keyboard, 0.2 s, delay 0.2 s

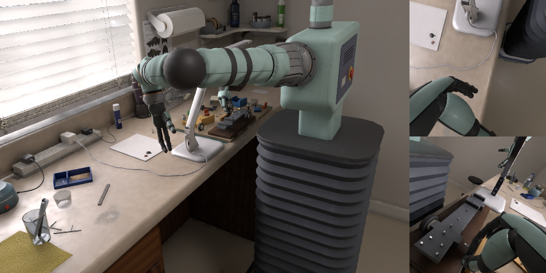R 89 561 1440, 32 93 -19, -52 0 -85, 17, tips 13 19 105, 13 60 105, 5 37 53. L -115 441 909, 39 57 -72, 27 -82 -50, 81, tips 13 10 103, 18 -89 104, 3 -90 105. Base. Camera 612, -2 43 90, 100 4 0

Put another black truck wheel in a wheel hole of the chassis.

R> d3 f3 s2 l1 x14
